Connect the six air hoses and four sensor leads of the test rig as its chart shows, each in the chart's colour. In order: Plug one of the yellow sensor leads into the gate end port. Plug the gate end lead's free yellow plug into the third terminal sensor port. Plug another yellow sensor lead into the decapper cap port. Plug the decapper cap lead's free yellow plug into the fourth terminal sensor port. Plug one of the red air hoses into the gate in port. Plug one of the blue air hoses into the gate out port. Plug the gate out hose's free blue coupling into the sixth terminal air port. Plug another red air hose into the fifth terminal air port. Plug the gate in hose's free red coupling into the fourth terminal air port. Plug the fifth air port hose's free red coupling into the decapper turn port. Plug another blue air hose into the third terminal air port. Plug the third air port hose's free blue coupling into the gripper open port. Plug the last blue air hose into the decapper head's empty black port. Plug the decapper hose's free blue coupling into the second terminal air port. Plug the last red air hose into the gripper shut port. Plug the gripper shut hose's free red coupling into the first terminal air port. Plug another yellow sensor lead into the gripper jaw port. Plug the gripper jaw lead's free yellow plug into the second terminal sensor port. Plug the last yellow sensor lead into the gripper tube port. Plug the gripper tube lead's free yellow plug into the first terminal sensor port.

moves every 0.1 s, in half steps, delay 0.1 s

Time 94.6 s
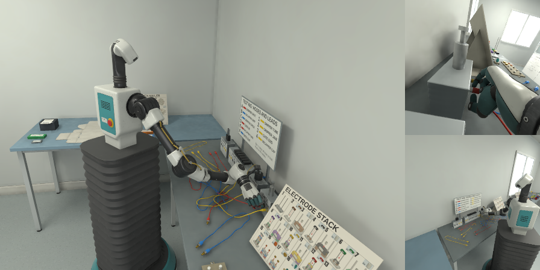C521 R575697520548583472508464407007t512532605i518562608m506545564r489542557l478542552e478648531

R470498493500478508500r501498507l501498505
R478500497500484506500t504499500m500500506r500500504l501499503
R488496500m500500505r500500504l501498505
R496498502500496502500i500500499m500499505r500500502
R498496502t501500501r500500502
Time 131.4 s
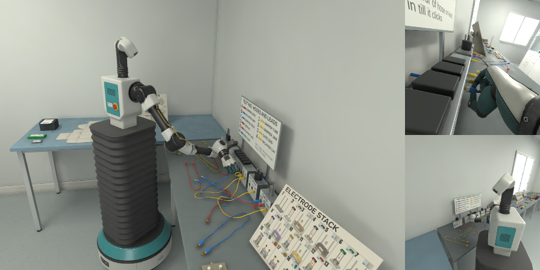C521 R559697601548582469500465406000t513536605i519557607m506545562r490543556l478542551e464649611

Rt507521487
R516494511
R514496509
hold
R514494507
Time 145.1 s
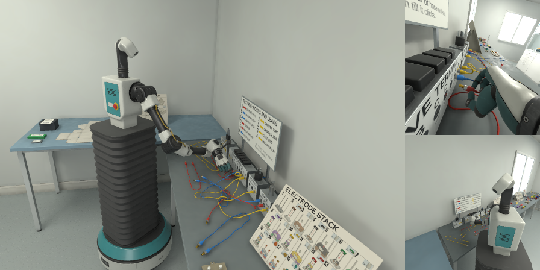C521 R549698607549582469500465406002t519534606i519557607m507546562r490544555l478543550e457652607

hold
R506494504500494502500
R512492508500488504500
R518492507500490504500
R518494505
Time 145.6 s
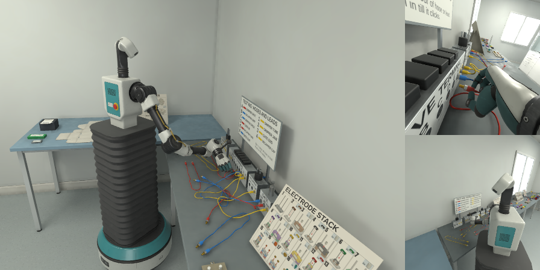C521 R551698608549583472506465407002t519534606i519557607m507546562r490543555l478543550e457651607

R516496505
R512496504
R508494504
R508490504
R510488504500502498500
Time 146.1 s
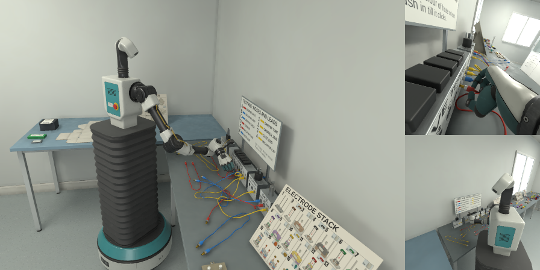C521 R555697608548583472506465407002t519534606i519557607m507546562r490543555l478543550e459651609

R514488507500504498500t501510495
R518490509500506498500t502513494i502488493
R520492511500508496500t503515492i502486491
R520494509500508496500t504517491i503484490
R522494511502508496500t506519489i503482488
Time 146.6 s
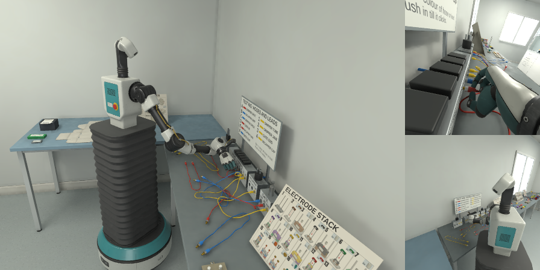C521 R557696609548582469500465406001t515535605i520557607m507546562r490543555l478543550e462651615

R520494511502506496500t505521487i503479486
R516494509
hold
R512496508t506521487
R512496506
hold
R512494506500500500500
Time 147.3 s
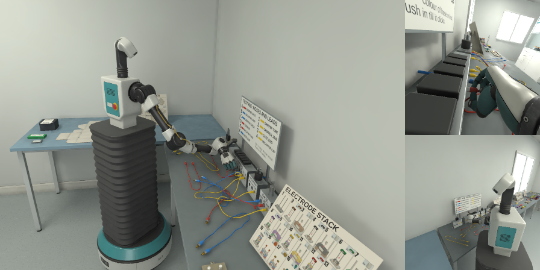C521 R558696609548581468497465406001t514536605i519557607m507546562r490543555l478543550e463651618

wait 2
R518496507500496502500
R520498507500492502500
R522496505
R516496503
R512494504500498500500
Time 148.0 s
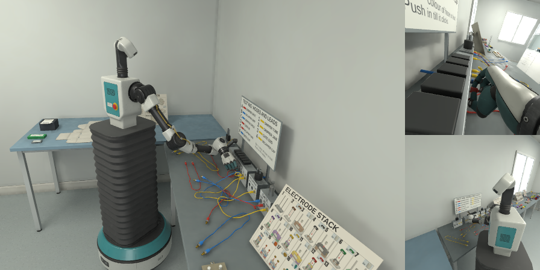C521 R559696609548582469500465406000t513536605i519557607m507546562r490543555l478543550e464651617

R512492506
R512492508
R512494508
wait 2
R514494507
hold
R510494506500494502500
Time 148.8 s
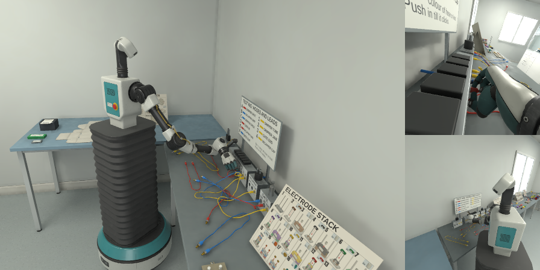C521 R559696609548582469500465406000t513536605i519557607m507546562r490543555l478543550e464651618

R502494502500490502500
R496494500500490502500
R490494500500494502500i504480487r500500501l500499501
R494496500t505515491i503486491m500499503r500499502
R500496502t503504498i500498498m500499506r500499504l501498505
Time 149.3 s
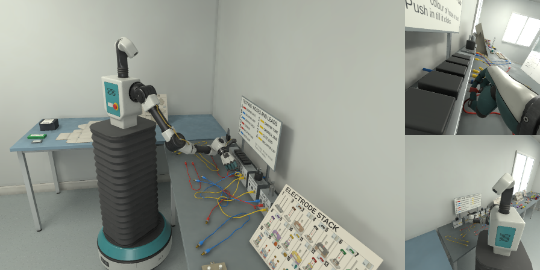C521 R559696609549583472506465407000t515536606i519556607m507546562r490543556l478542551e462651613

Rt503495502i499507501m500498509r500498508l501497506
Rt503493503i499508501m500499506r500499505l501498507
Rt503493503i499507501
R500496502t501497500m500500502r500500502
R498492504i500501500m500500503l500500502
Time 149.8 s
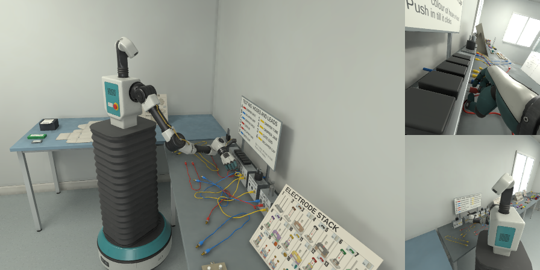C521 R559696609549583472506465407011t518528608i517565608m507544571r490541563l479539559e462651613

R494486506t500501498i500499500r500500502l500500501
R492478508r500500502
R488470510498498500500t500499500i500501500
R478468511496488502500r500499501
R464468513494476506500
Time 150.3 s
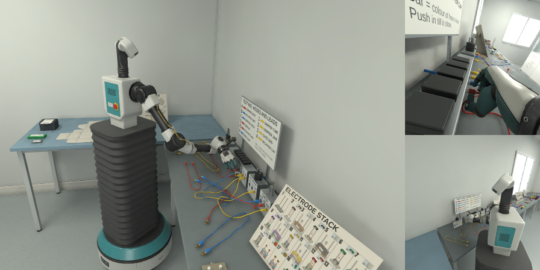C521 R558692611549583472507464407011t518529607i518565608m507543574r490541566l479539560e461650610

R451470520493458514500
R443474528493444526500
R447484538491436538500
R458492548490436546500
R468500553488436552500
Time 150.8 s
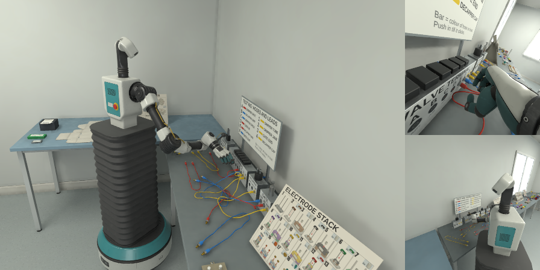C521 R546687617541590485549465420012t518528607i518566608m507544574r490540566l479539560e457639588

R474504555486438555500
R476506555486438555500
R476506553488440556500
R474506549490438556500
R472506545490438554500
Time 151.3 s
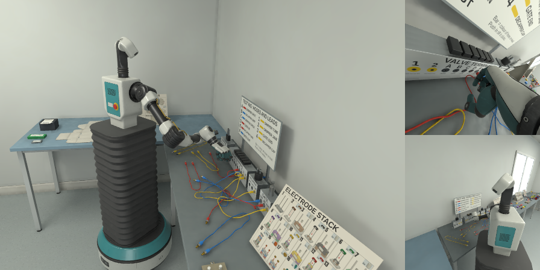C521 R538690630503599487592492461012t518528607i518566608m507544574r490540566l479539560e466626583

R467506541492436552500
R465506539496436552500
R463504535500434552500
R459504533504434552500
R455502528508434550500
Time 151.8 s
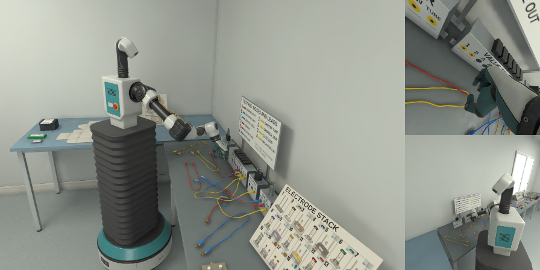C521 R529692638471592475594533513012t518528607i518566608m507544574r490540566l479539560e473618584

R451504526512434548500
R447502522518432545500
R445502522522432543500
R443498516525432541500
R441498516529432539500
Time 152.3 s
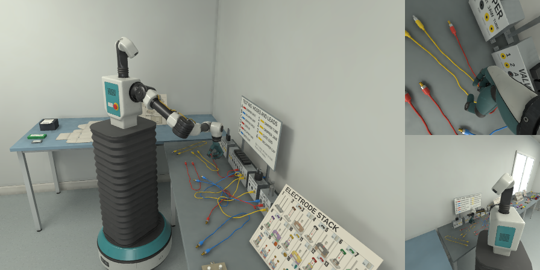C521 R517692643455581464554557561012t518528607i518566608m507544574r490540566l479539560e475617586

R440494510533432535500
R440490508537432533500
R442488504539432529500
R442486502541432527500
R442488502541432523500
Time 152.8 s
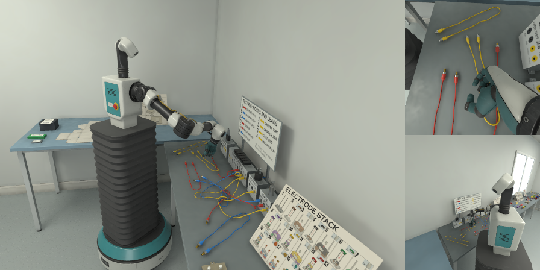C521 R503691645454580461495541591012t518528607i518566608m507544574r490540566l479539560e476617587

R442488504543432518500
R440490508539432515500
R440492510534432511500
R441496516528438505500
R447498520524446501500
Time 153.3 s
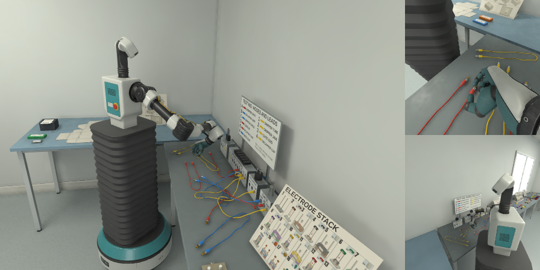C521 R488690647467587465437507577012t518528607i518566608m507544574r490540566l479539560e473624589

R453498520518458501500
R461498517512472502500
R474498513506484500500
R486498508502492500500
hold
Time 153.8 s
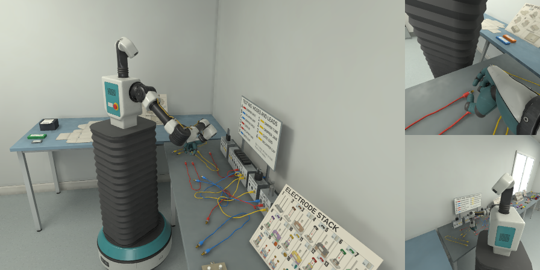C521 R480690651475591467421500561012t518528607i518566608m507544574r490540566l479539560e470631591

hold
hold
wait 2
B498499500
B497497501
B494495502
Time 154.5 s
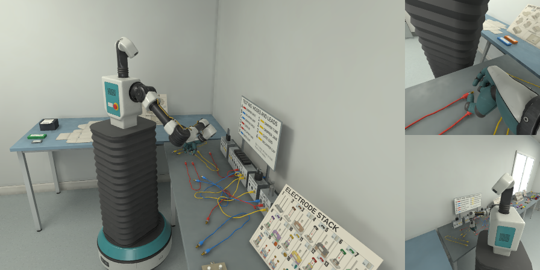C521 R480690651474591466421500561012t518528607i518566608m507544574r490540566l479539560e470631591

B492493503
B490492504
B488490505
B486488505
B484486506
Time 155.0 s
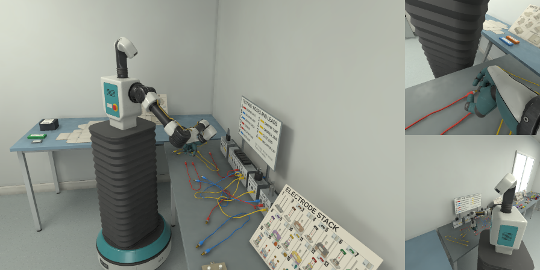C521 R481690646475591466420500560012t518528607i518566608m507544574r490540566l479539560e471631585

B482485507
B479483508
B478481508
B476480509
B475478509
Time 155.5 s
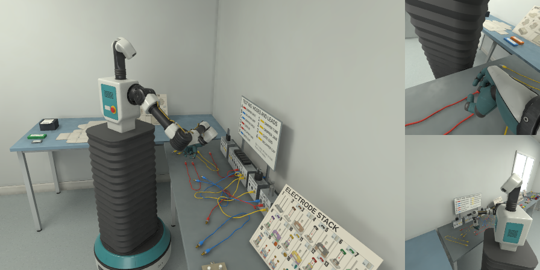C521 R482690635476591465418500558012t518528607i518566608m507544574r490540566l479539560e474631574

B473477510
B471475511
B469474512
B468473512
B467472512
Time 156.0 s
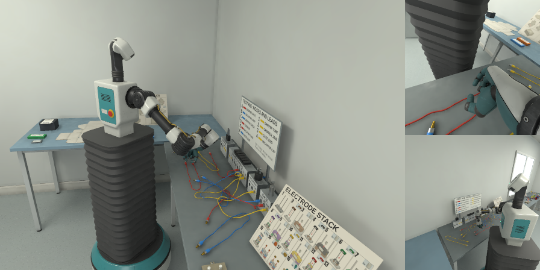C521 R483690619477591464416500555012t518528607i518566608m507544574r490540566l479539560e478631557

B466471513
B466470513
B465470513
B464469514
B463469514
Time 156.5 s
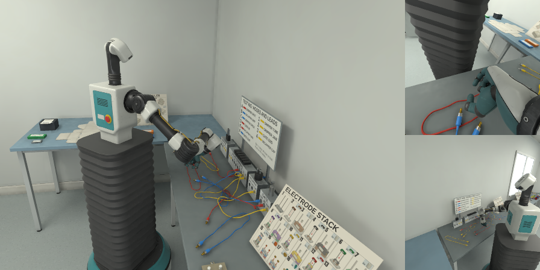C521 R486690600479591463414500551012t518528607i518566608m507544574r490540566l479539560e484631538

B463469514
B462468514
B462467515
B462467515
B462467514
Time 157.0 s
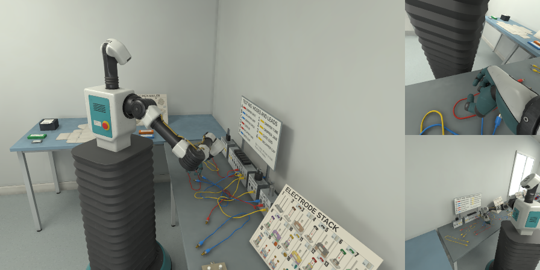C521 R490690581481591462411500546012t518528607i518566608m507544574r490540566l479539560e491631518

B463468514
B463468514
B463469514
B464469513
B465470513
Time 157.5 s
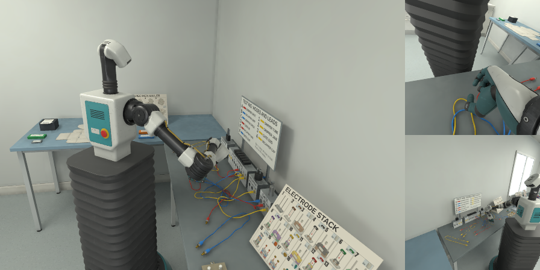C521 R496690561482591461409500541012t518528607i518566608m507544574r490540566l479539560e500631499

B466471513
R498498502 B467472513
B468472512
B469474512
B470475511
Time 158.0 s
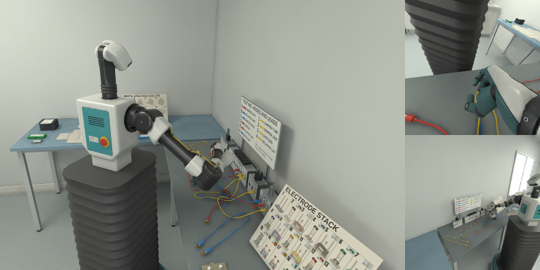C521 R501690543484591461407500537012t518528607i518566608m507544574r490540566l479539560e508631482

B472476511
B474477510
B475479509
B477480508
B478482508
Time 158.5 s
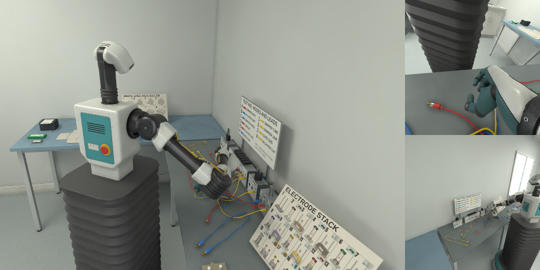C521 R506690529486591460406500534012t518528607i518566608m507544574r490540566l479539560e515631468

B481484508
B483486507
B485487506
B486488505
B489490504
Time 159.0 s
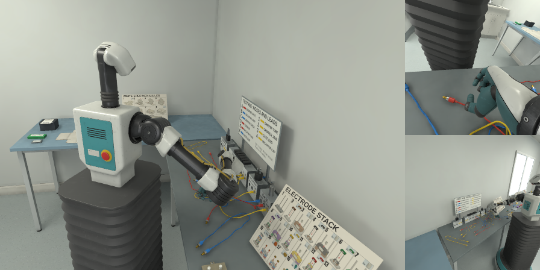C521 R510690520487591460405500531012t518528607i518566608m507544574r490540566l479539560e520631460

B491493503
B493495503
B495496502
hold
hold
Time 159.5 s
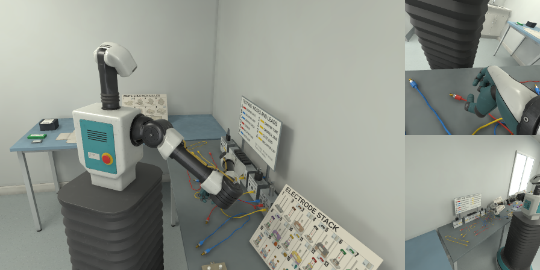C521 R511690516487591460405500530012t518528607i518566608m507544574r490540566l479539560e522631457

hold
hold
hold
hold
R498508494
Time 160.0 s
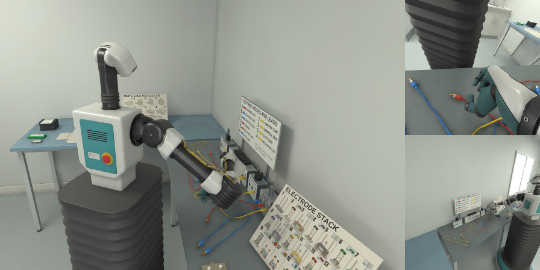C521 R512690517487591460405500530012t518528607i518566608m507544574r490540566l479539560e522631457

R498520488
R495534480500498500500
R497544474
R495550470
R497550472500498500500
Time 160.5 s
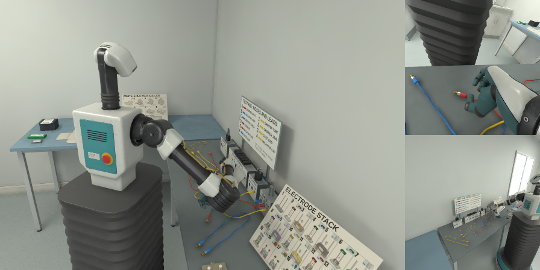C521 R511699512487591460404500530012t518528607i518566608m507544574r490540566l479539560e518635455

R495546482
R498540492
R498532498
R498524500
R498514500
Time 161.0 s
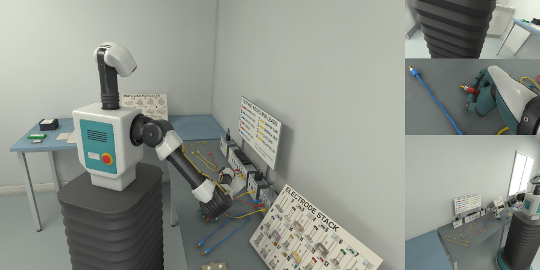C521 R511708509487591459404500529012t518528607i518566608m507544574r490540566l479539560e512642455

hold
R500504500t499500500
Rt498500500
Rt499505500i500495500
hold
hold
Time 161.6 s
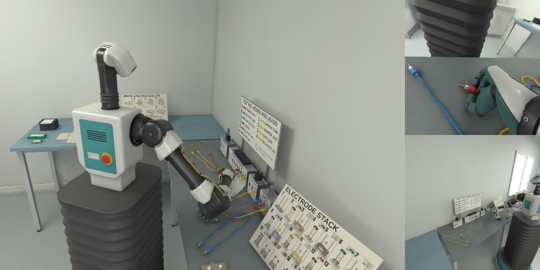C521 R511709509488591460404500529007t519531606i518563607m507543574r490540566l479539560e512642456

R498502500i500496501
Ri501496501
Rt499497501
Ri501496500
Rt499503499i500497499
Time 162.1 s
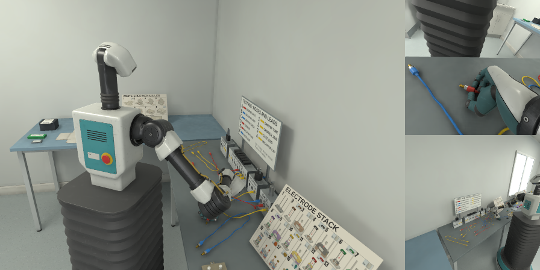C521 R511709509488591460404500529004t519532606i519559607m507544574r490540566l479539560e512642456

Rt500512495i501490494m500500498r500500498l500500498
Rt501520490i503484489m500500497r500500497l501500497
Rt502522488i504481488m500500497
Rm500500497r500500497l501501497
Rm500500497r500500497
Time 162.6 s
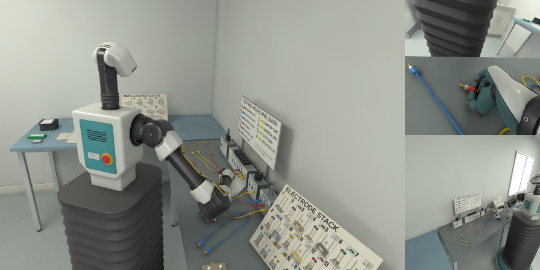C521 R511709509488591460404500529000t519535605i519557606m507544571r490540563l479539557e512642456

Rm500500497l500500498
Rm500500497r500500497l500500498
hold
Rm500500497r500501497l500501498
hold
R498498502m500500497l500501498
R498492502m500501498r499501498
